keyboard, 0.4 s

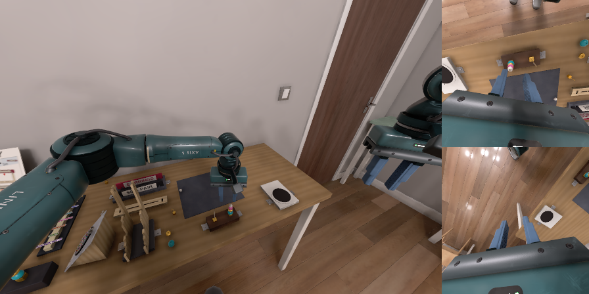R 360 238 246, 0 100 1, -92 -1 38, 31. L 24 414 347, 0 100 0, -100 0 2, 33. Base. Camera 538, 0 52 86, 100 0 0

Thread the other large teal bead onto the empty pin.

L> a34 r3 s19 q14
